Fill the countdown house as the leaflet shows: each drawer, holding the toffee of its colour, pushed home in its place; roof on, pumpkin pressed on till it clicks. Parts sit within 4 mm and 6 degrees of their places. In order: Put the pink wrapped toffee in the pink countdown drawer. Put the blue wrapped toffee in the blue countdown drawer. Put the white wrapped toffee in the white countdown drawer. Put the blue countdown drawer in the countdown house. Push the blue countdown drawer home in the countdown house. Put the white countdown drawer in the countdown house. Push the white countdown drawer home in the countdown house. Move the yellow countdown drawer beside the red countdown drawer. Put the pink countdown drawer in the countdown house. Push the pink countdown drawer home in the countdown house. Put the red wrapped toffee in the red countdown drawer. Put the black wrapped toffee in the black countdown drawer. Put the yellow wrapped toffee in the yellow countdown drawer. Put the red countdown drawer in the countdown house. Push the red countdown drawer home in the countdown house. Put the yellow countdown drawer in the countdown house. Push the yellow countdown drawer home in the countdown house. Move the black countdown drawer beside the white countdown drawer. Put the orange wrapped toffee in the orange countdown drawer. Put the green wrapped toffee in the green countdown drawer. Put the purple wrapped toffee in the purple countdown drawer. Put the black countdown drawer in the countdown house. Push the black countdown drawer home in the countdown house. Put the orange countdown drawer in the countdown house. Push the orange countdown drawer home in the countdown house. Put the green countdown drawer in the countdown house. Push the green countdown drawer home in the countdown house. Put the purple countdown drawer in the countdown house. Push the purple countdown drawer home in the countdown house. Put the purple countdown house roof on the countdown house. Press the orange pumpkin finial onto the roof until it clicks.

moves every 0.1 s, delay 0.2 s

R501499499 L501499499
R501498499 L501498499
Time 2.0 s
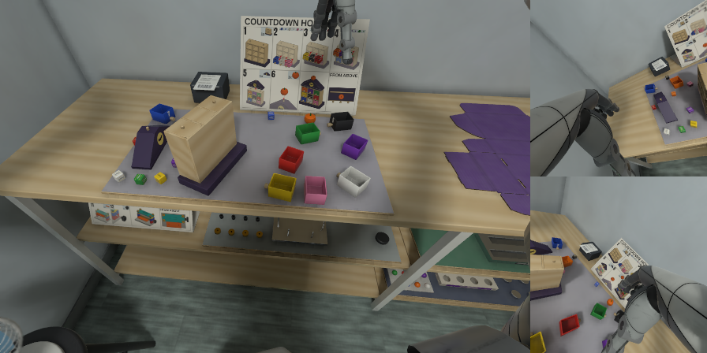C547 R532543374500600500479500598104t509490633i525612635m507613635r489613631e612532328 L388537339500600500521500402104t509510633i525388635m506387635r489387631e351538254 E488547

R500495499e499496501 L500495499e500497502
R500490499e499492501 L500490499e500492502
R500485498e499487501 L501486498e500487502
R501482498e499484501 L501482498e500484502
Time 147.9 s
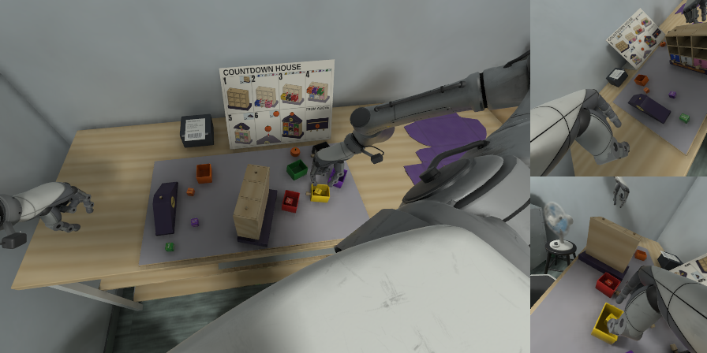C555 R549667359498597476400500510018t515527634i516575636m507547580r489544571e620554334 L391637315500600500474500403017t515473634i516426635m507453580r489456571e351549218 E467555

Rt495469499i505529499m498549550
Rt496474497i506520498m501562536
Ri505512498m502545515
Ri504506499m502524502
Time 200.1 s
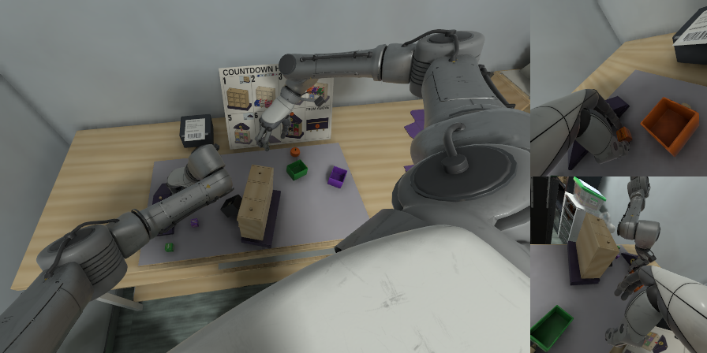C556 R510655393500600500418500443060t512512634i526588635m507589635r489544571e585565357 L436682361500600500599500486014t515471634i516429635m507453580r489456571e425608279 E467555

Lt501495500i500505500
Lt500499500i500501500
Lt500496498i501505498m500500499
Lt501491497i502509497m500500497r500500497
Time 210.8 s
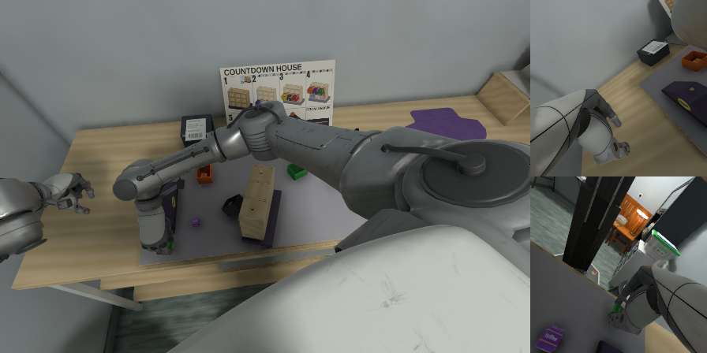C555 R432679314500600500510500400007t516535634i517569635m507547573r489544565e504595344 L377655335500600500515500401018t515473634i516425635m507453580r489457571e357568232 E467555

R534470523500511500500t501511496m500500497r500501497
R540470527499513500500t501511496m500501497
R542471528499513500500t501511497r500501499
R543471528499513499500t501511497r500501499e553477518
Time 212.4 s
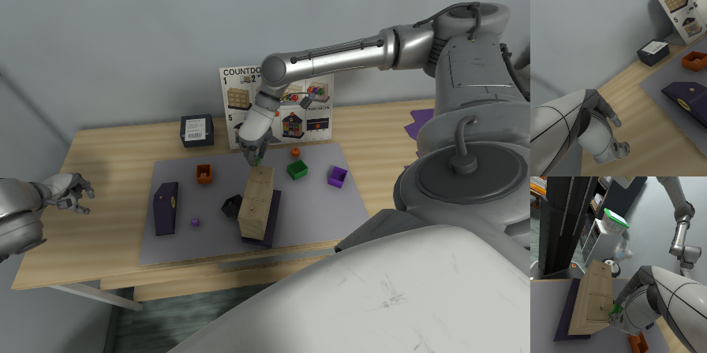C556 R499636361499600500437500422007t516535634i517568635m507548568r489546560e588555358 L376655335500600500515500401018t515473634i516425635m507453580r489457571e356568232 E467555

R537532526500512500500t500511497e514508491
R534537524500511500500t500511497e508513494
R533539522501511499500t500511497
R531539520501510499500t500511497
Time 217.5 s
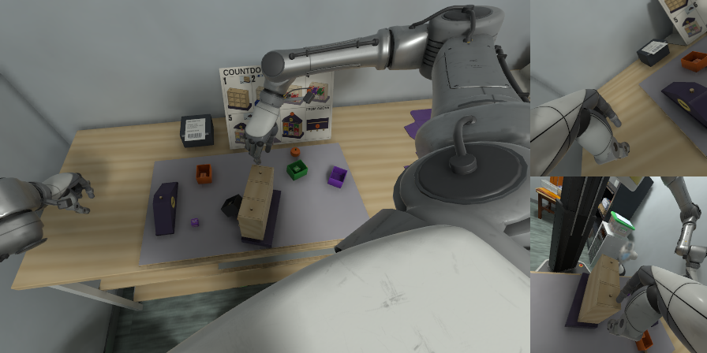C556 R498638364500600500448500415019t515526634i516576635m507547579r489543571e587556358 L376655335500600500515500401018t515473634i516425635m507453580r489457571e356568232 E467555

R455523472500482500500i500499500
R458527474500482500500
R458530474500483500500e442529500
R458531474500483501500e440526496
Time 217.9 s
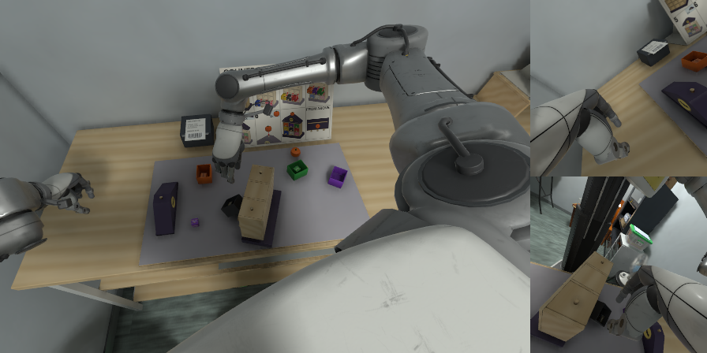C556 R478646352500600500475500403019t515526634i516576635m507547580r489543571e565566364 L376655335500600500515500401018t515473634i516425635m507453580r489457571e357568232 E467555

R459531474501483501500e440526491
R460530475501483501500e440525486
R462529476501484501500e442523482
R467525478501486500500e449518481
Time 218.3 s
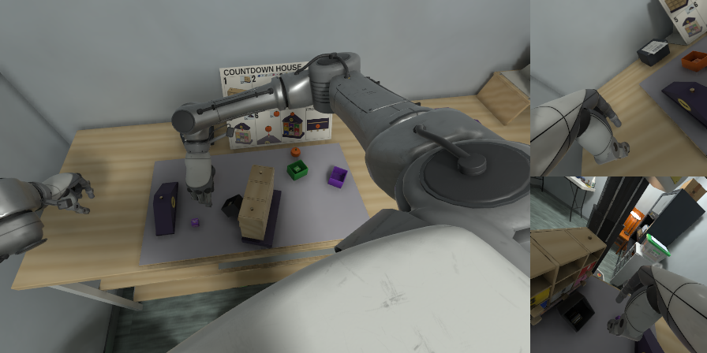C556 R459660341500600499501499400019t515526634i517576635m507547580r489543571e539578362 L377655335500600500515500401018t515473634i516425635m507453580r489457571e357568232 E467555

R478516485501491501500e464510486
R488509492501495501500e480506490
R496504497
R500501498500499501500
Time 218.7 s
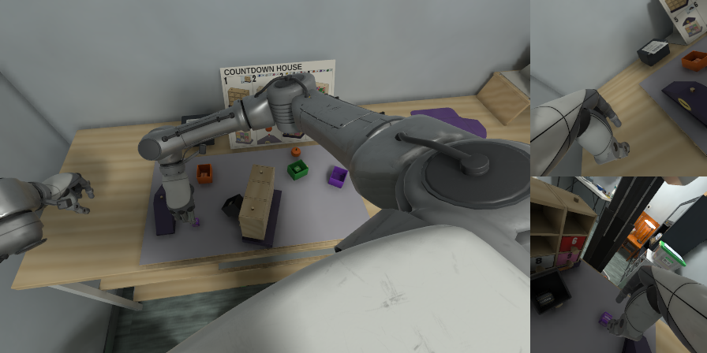C555 R447670333500600500520500402019t515526634i517576635m507547580r489543571e519586356 L377655335500600500515500401018t515473634i516425635m507453580r489457571e358568232 E467555

hold
hold
hold
hold
R502499500
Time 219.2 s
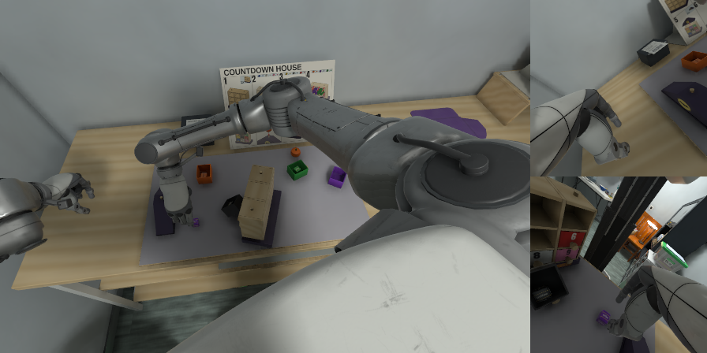C556 R446671333500600500521500402019t515526634i517576635m507547580r489543571e516587354 L377655335500600500515500401018t515473634i516425635m507453580r489457571e357568232 E467555

R503499500
R503499500
hold
hold
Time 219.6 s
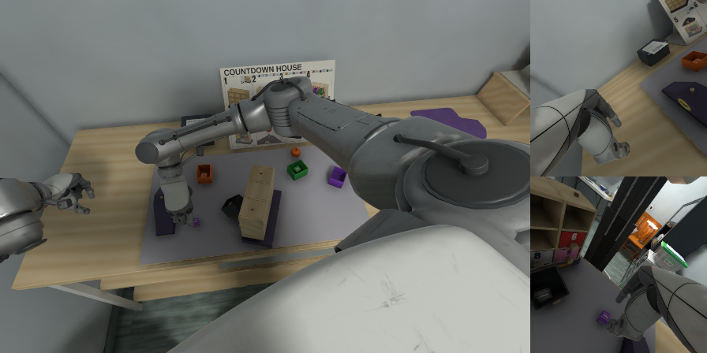C555 R446671333500600500521500402019t515526634i517576635m507547580r489543571e517587354 L377655335500600500515500401018t515473634i516425635m507453580r489457571e357568232 E467555

R502503499
R502508499
R502513500500501500500
R503517500
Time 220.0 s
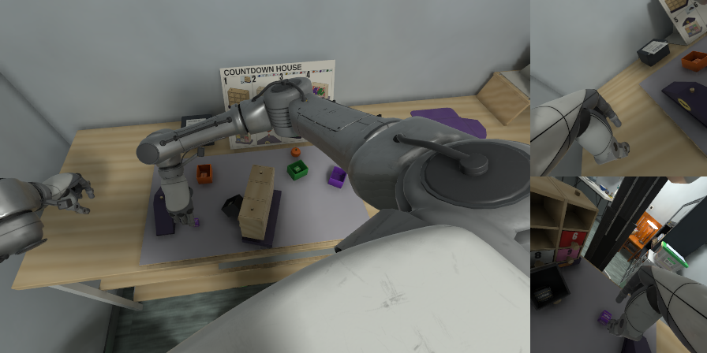C555 R446672333500600500521500402019t515526634i517576635m507547580r489543571e517587354 L377655335500600500515500401018t515473634i516425635m507453580r489457571e357568232 E467555

R503518499501501500500
R502516499501501500500t500502500i499498500
R502511499t501505500i500495500
R502506499500500500500i500495500
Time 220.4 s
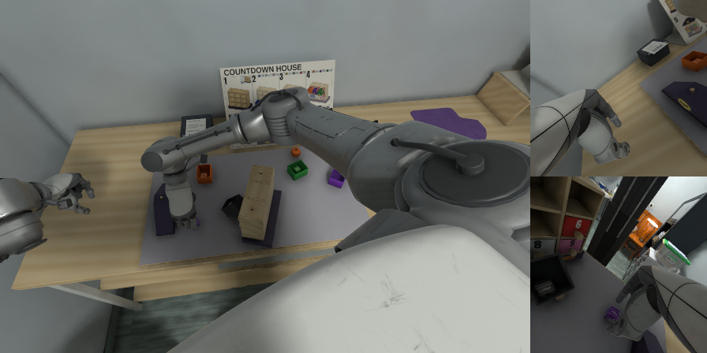C556 R447679333500600500520500402019t515526634i517576635m507547580r489543571e516591352 L377655335500600500515500401018t515473634i516425635m507453580r489457571e357568232 E467555

R501502500t501504500i500494500
Rt501504500i500495500
Ri500494500
Rt501504500i501494500
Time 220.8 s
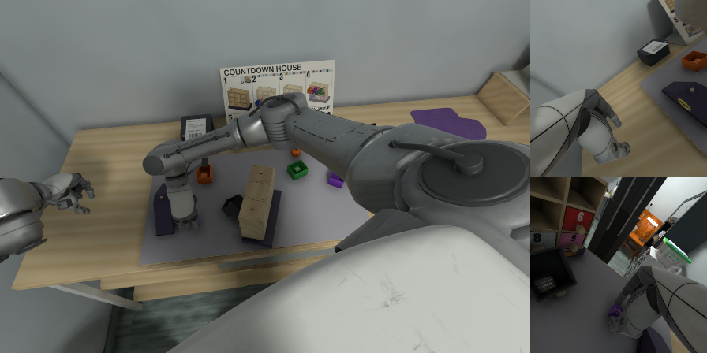C555 R447683333500600500519500402011t515531634i516570636m507547580r489543571e515593350 L377655335500600500515500401018t515473634i516425635m507453580r489457571e357568232 E467555

Rt500501499i500497499
Rt501506498i501494497m500500499r500500499
Rt501511497i501490496m500500496r500500497
Rt501512497i501490497
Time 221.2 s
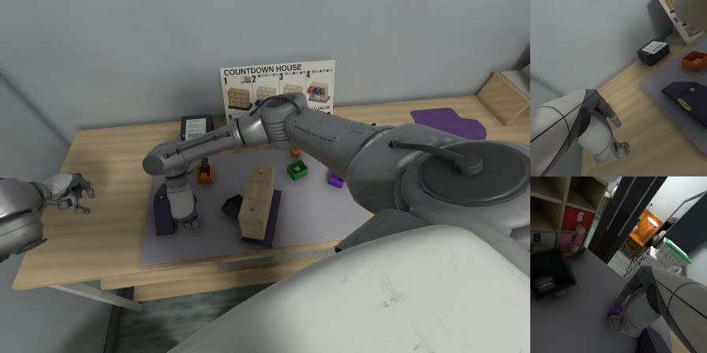C555 R447682333500600500519500402009t515532634i517567636m507547580r489543571e515593350 L377655335500600500515500401018t515473634i516425635m507453580r489457571e357568232 E467555

R502498499t501512497r500500497
R502494499t501511497m500500497r500500497
R502487500t501511497m500500497r500500497
R508477502500501500500t501511497m500500497r500500497e508486511
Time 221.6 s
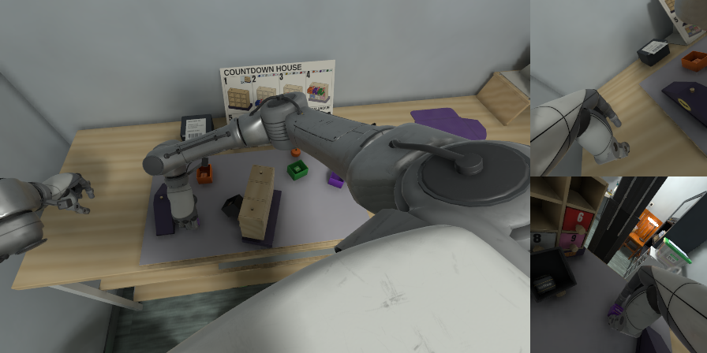C556 R447682333500600500519500402007t516533634i517567635m507547576r489543568e516593350 L377655335500600500515500401018t515473634i516425635m507453580r489457571e357568232 E467555

R515468505500502500500t501510497m500500497r500501497e519481516
R526462509500504500500t501510497m500500497r500501497e531477520
R536460512499506500500t501510497m500500497r500501497
R541459513499506500500t501510497i502489497m500500497r500501498
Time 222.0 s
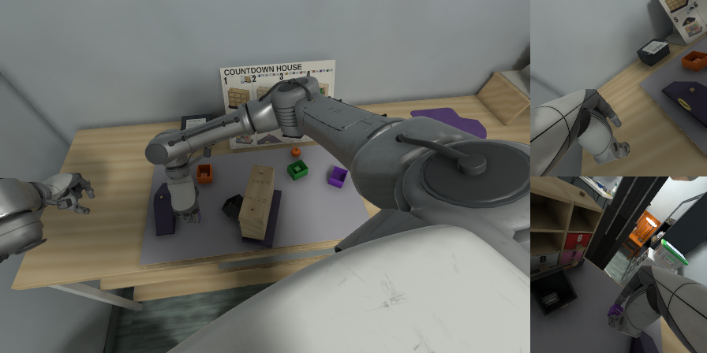C555 R451671334500600501517501402007t516533634i517567635m507547573r489544564e521587355 L377655335500600500515500401018t515473634i516425635m507453580r489457571e357568232 E467555

R542458514499506500500t501510498m500501497r500501498
R543458515499507499500t501510498r500501499
R543460514499507499500t500510498m500501498r500502499e547470507
R544461515499507499500t501511497i501490497e545467504
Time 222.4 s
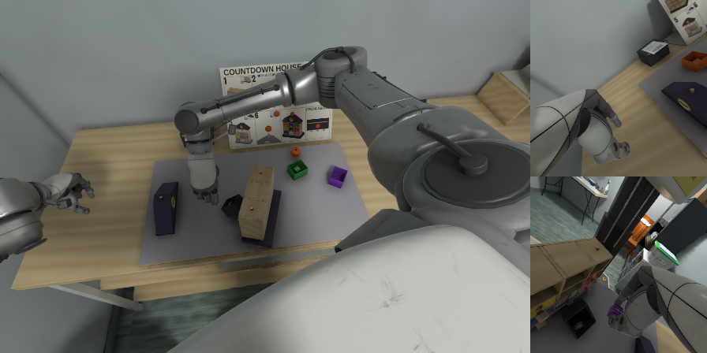C556 R468653340499600501508501400008t516533634i517566635m507548569r489545561e542576363 L377655335500600500515500401018t515473634i516425635m507453580r489457571e357568232 E467555

R545465515499507499500t501511497
R549474516499507499500t501511497
R553484518499508499500t501511497
R555494519499508500500t501511497
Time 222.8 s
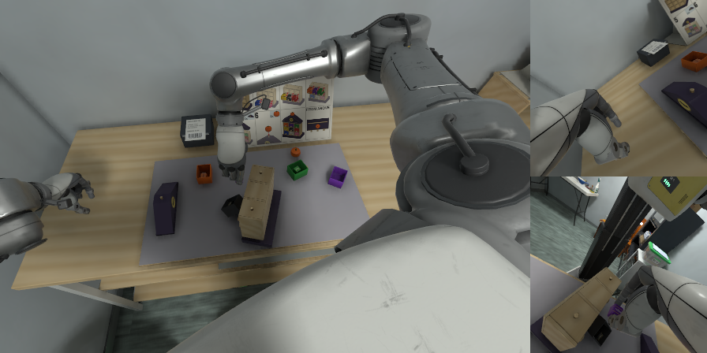C556 R487637347500600501497501400008t516533634i517566635m507548567r489547560e564562365 L377655335500600500515500401018t515473634i516425635m507453580r489457571e357568232 E467555

R556503519499509500500t501511497e544486484
R554512519500509499500t501511497e537490484
R552519518500508499500t501511497e530494485
R551524517500507499500t501511497
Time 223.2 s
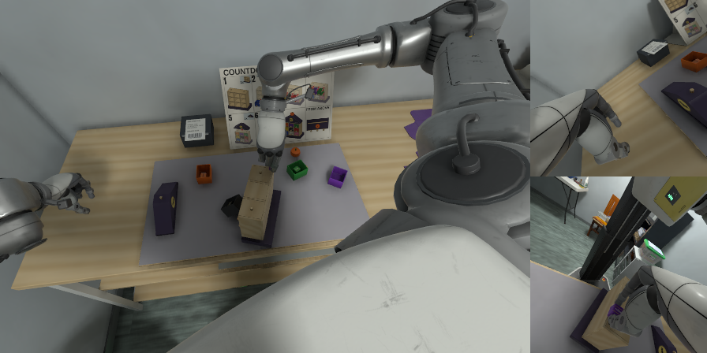C556 R511636356499600500484500401008t516533634i517566635m507548567r489547560e586554358 L376655335500600500515500401018t515473634i516425635m507453580r489457571e356568232 E467555

R550526516500507499500t501511497
R549527516500508500500t501511497
R550527516501508500500t501511497
R550527516501507499500t501511497
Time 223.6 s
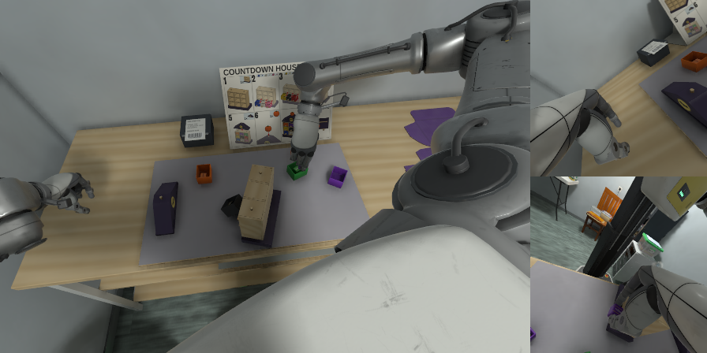C556 R534647363500600499473499404008t516533634i517566635m507548567r489547560e599552351 L376655335500600500515500401018t515473634i516425635m507453580r489457571e356568232 E467555

R549527516501507499500t501511497
R547526516501508499500t501511497e506508495
R543523514501507500500t501511497e502508498
R531516510501505500500t501511497
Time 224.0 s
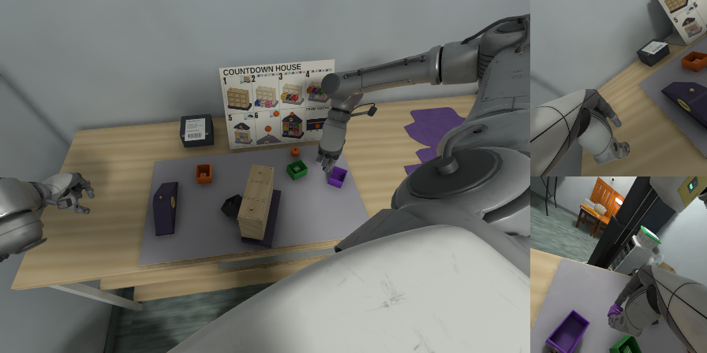C556 R555660371500600499461499408008t516533634i517566635m507548567r489547560e606554346 L376655335500600500515500401018t515473634i516425635m507453580r489457571e356568232 E467555

R519510505t501511497
R509504501500501499500t501511497
R503500499t501511497
R501499499501500499500t501511497
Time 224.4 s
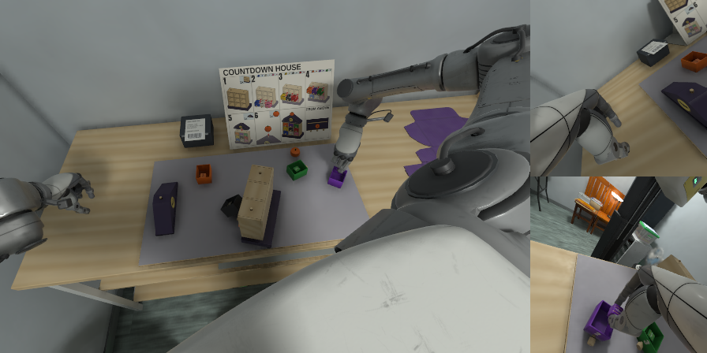C556 R568667375499600500456499410008t516533634i517566635m507548567r489547560e607557345 L376655335500600500515500401018t515473634i516425635m507453580r489457571e356568232 E467555

R500499499t501511497
Rt501511497
Rt501511497
Rt501511497
Rt501511497
R499499498t501511497
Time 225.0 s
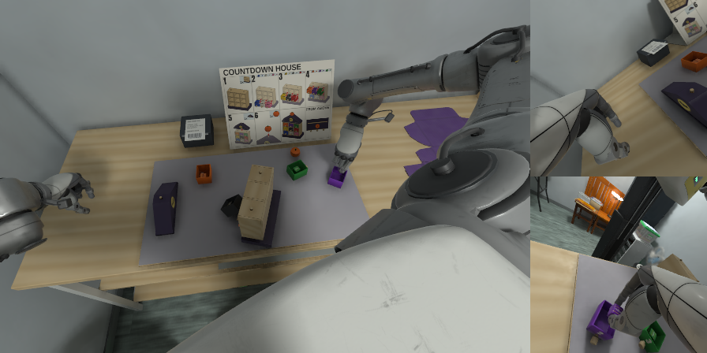C556 R568667376500600500455500411008t516533634i517566635m507548567r489547560e607558345 L376655335500600500515500401018t515473634i516425635m507453580r489457571e356568232 E467555

R498499498t501511497
Rt501511497
Rt501511497
Rt501511497
Rt501511497
R499500498t501511497
R499504498500500501500t501511497
R499510498t501511497
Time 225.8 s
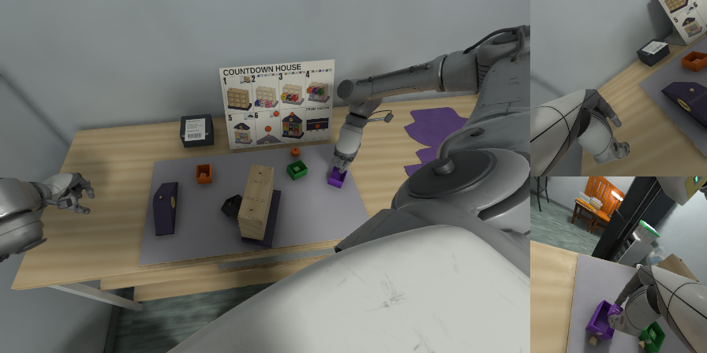C556 R568667375500600500455500411008t516533634i517566635m507548567r489547560e607558345 L376655335500600500515500401018t515473634i516425635m507453580r489457571e356568232 E467555

R499515498501499501500t501511497
R499516497501499501500t500507498i501494498
R500512498501500501500t500501500i500499500
R500506498t500499500i500501500
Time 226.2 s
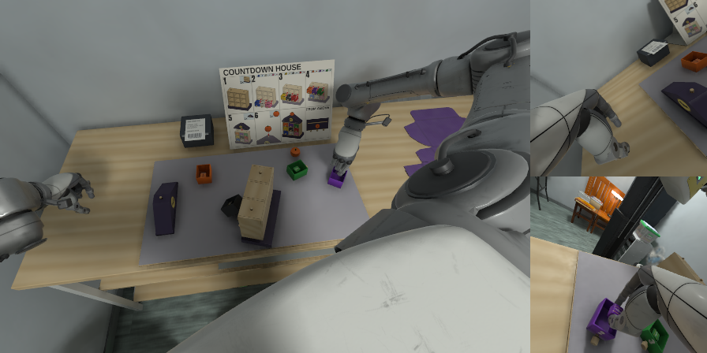C556 R567672375499600500456500410008t516533634i517566635m507548567r489547560e606561345 L376655335500600500515500401018t515473634i516425635m507453580r489457571e356568232 E467555

hold
Rt500499500
Rt500499500i500501500
Rt500497500i500503500
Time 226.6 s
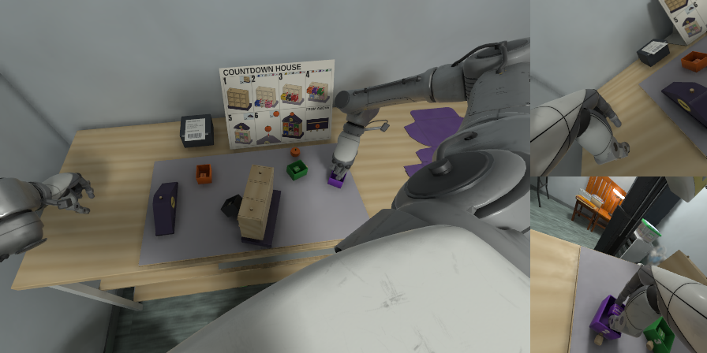C556 R567676375498600501456500410011t515532634i517568636m507548567r489547560e606564345 L376655335500600500515500401018t515473634i516425635m507453580r489457571e356568232 E467555

hold
Ri500503500m500500502r500499503
Rm500499505r500498504
hold
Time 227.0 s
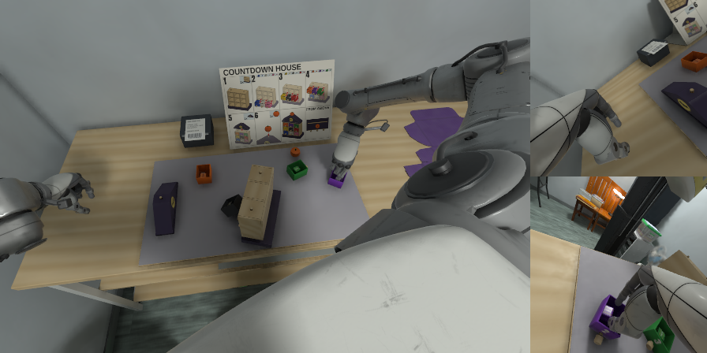C556 R567675375498600501456500410014t515529634i517570635m507548567r489547560e606564345 L376655335500600500515500401018t515473634i516425635m507453580r489457571e356568232 E467555

Rm500500502
Ri499501500m500500501
L507499501500502499500
L516500503500506499500
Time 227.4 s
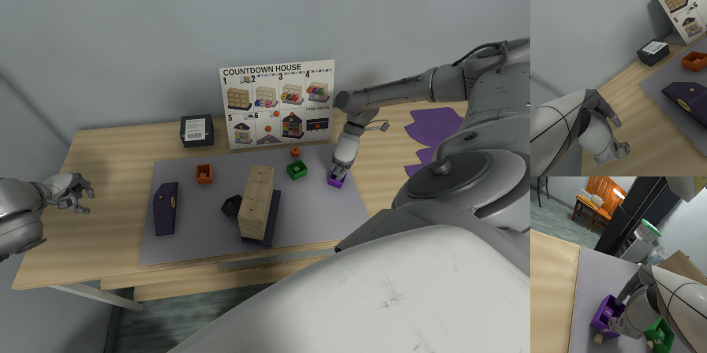C556 R567675375498600501456500410014t515529634i517572635m507547572r489545564e606564345 L376655335500600500515500401018t515473634i516425635m507453580r489457571e356568232 E467555

L530500507500512500500e505497519
L543500511500517500500e507495525
L552501514500520500500e511496533
L555501514500521500500e513495535
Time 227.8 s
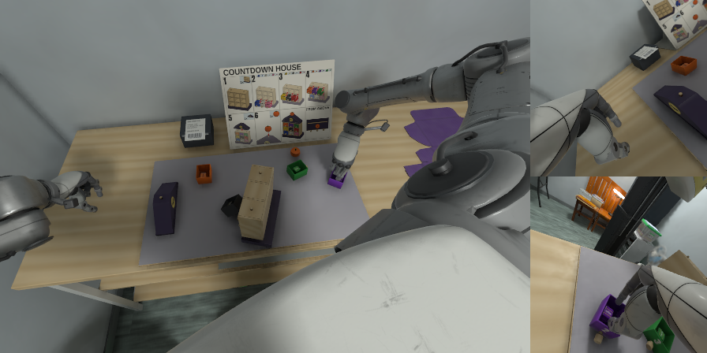C555 R567675375498600501456500410015t515529634i516572635m507547572r489545564e606564345 L384655337500600500505500400018t515473634i516425635m507453580r489457571e357567236 E467555

L555500515500522500500e516493538
L555501514500522499500e519492540
L555500514500521499500e523487544
L555500514500521499500e528484547
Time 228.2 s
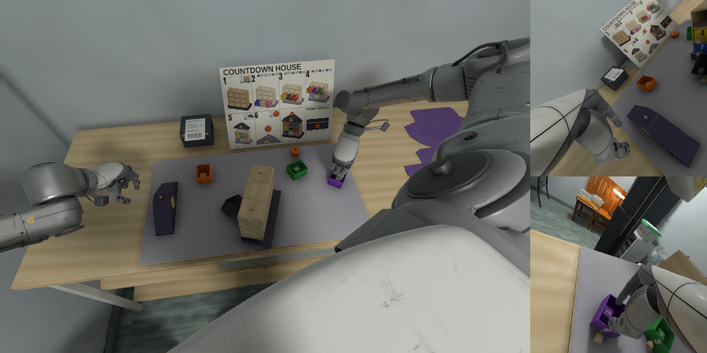C556 R567675375498600501456500410014t515529634i516572635m507547572r489545564e606564345 L407656344500600500473500404018t515473634i516425635m507453580r489457571e363565250 E467555

L553500514500521500500e532481547
L549500513501519500500e535480545
L536500509501514499500e531482536
L522499505500509499500e523486524
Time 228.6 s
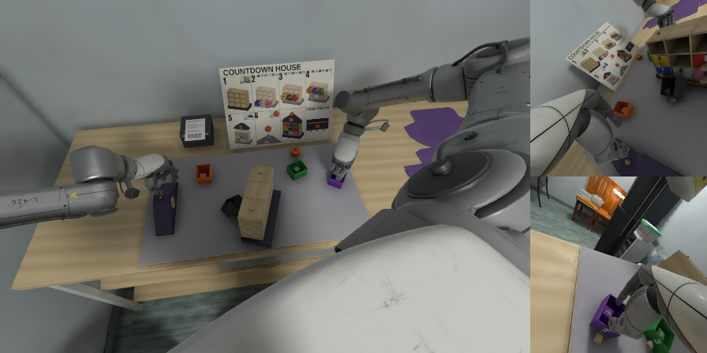C556 R567675375498600501456500410014t515529634i516572635m507547572r489545564e606564345 L432657351500600499443500418018t515473634i516425635m507453580r489457571e374559269 E467555

L511499501500505500500e515492515
L504498499
L501499498
hold
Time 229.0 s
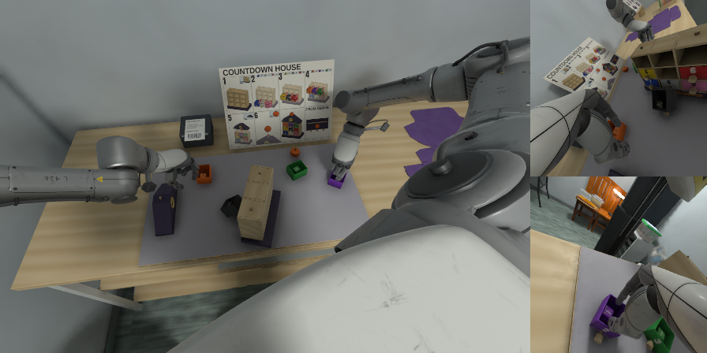C556 R567675375498600501456500410014t515529634i516572635m507547572r489545564e605563345 L443657354500600500431500428018t515473634i516425635m507453580r489457571e383554279 E467555

hold
Ri501500500
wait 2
L499499497
Ri499500500
hold
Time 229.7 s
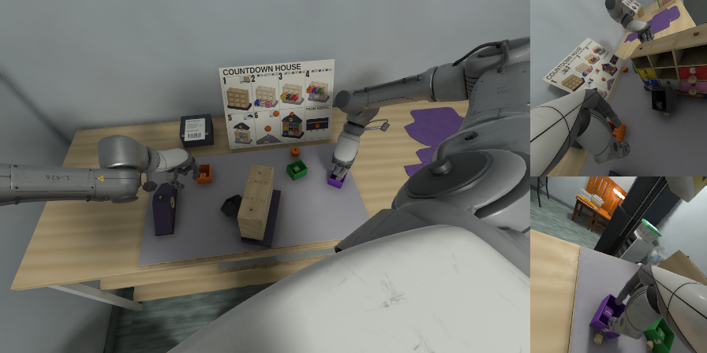C556 R567675375498600501456500410014t515529634i517572635m507547572r489545564e606563345 L443657354500600500431500428018t515473634i516425635m507453580r489457571e383553280 E467555

hold
Lt500501500i500499500
Lt499508502i501490502m499498508
Lt496520502i502481502m498488533
Lt495528501i505472501m498460551
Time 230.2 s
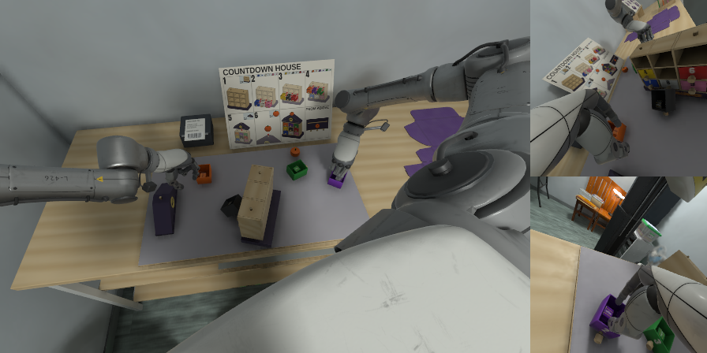C556 R567675375498600501456500410014t515529634i516572635m507547572r489545564e606563345 L443657354500600500431500428019t515474634i516424635m507453580r489457571e383553279 E467555

Lt496528498i505473498m499445545
Lt497519497i507482497m502452522
Lm502468504
hold
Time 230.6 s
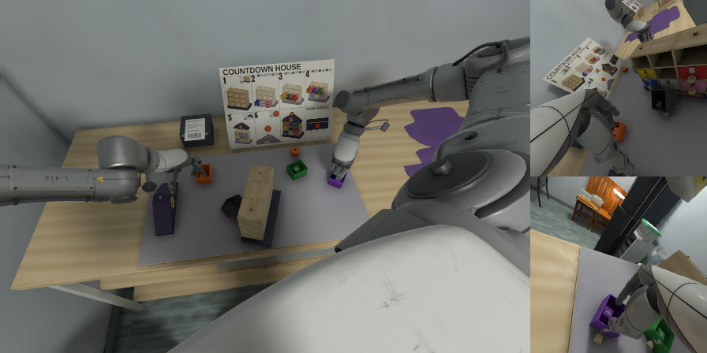C556 R567675375498600501456500410014t515529634i516572635m507547572r489545564e606563345 L443657354500600500431500428087t510504635i521392636m505409635r489457571e383553279 E467555

hold
L502501498497499498500t500498501i501499500m500506500
L504503498494498496500t501494501i501503500m500511500
L508505498490496495500t501491501i500506500m500512500
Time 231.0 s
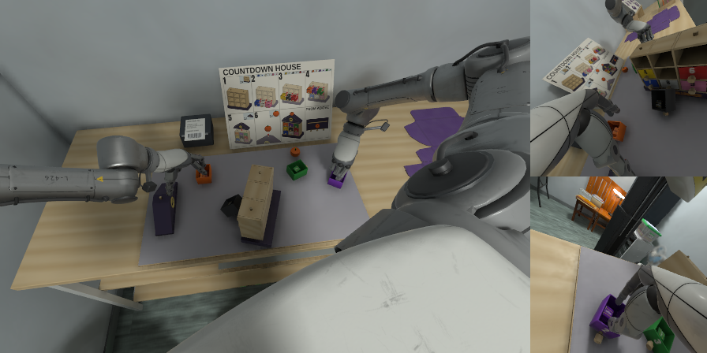C556 R567675375498600501456500410014t515529634i516572635m507547572r489545564e606563345 L443657354501600499431500427104t509510633i525391636m507388635r489457571e383553279 E467555

L510507498487493493500t502490500i500509499m500510500e567460543
L509506500486491491500t501493500i500509499m500510500e571473538
L510505499485491490500i500509499m500505500e545500522
L510507497484491490500t500498498i500504500m500504500e513523507
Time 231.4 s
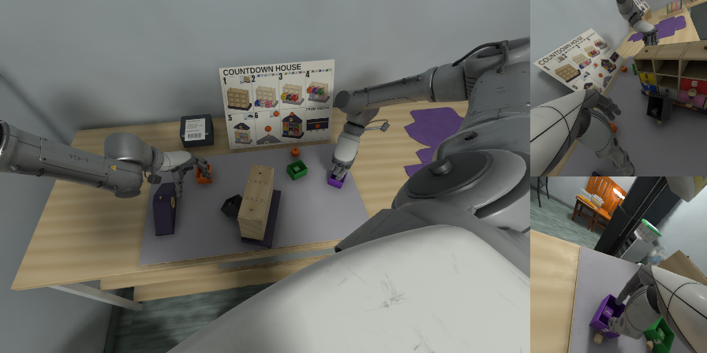C556 R567676375498600501456500410014t515529634i516572635m507547572r489545564e606564345 L447660353512598483437494423082t510499636i525399636m507402635r489457571e400542291 E467555

L509510494484491489500t501495499i500505500e498533499
L508511494485490488500t501496500e497535498
L510510496486489488500t501495500e499535498
Rm500500501r500500501 L512510497486489487500t500496500i500502500m500502499e498538495
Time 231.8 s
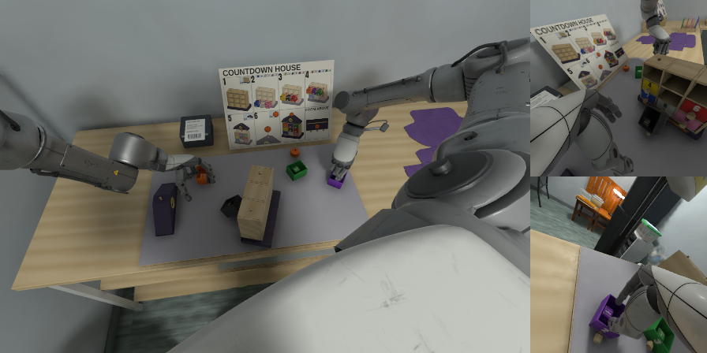C556 R567676374498600501456500410015t515529634i516572635m507547572r489545564e605564345 L452664352530588464446484417071t511495634i526407635m506407635r489457571e409547296 E467555

L512509497487488487500t500491500i500504500m500505499r500500498e496538493
L510511495487488487500t500498500i500500501m501500500r500500501e496540491
L509510495488488486500i500499500m500499501r500500501e497540489
L509510495488487486500e496541487
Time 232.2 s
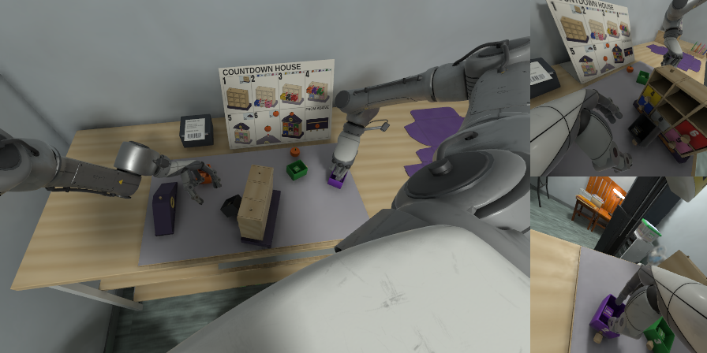C556 R567675374498600501456500410014t515529634i516572635m507547573r489545565e605563345 L457667351550574454456476414064t512490634i526410635m506410635r489457571e408561294 E467555

L509509496489488488500m500499500e497538486
L507506496493491491500e498529489
L504503497496494494500e500519492
L502501497498497497500e500512495
